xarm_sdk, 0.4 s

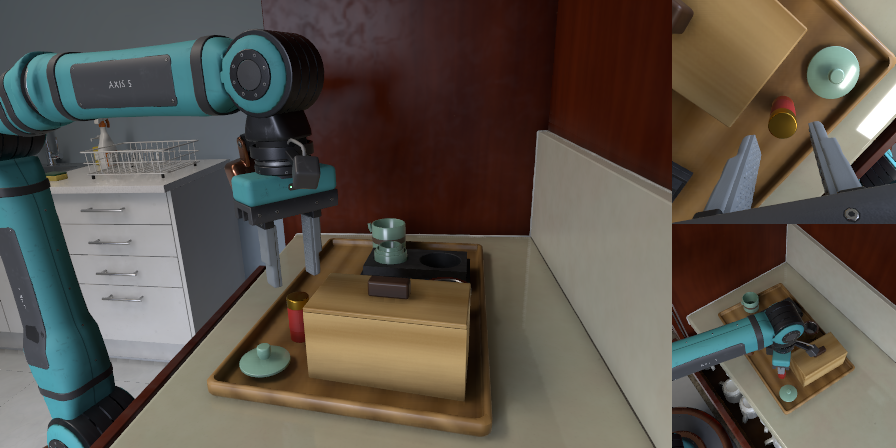R 542 -91 100, 0 0 -100, -64 -77 0, 42. Camera 736 -555 311, -27 91 -30, 96 27 -6
arm.set_servo_cartesian([541.6, -90.8, 99.7, -179.8, 0.1, -39.9])
arm.set_gripper_position(324)

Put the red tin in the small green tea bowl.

arm.set_servo_cartesian([542.5, -90.8, 81.7, -179.9, 0.1, -39.9])
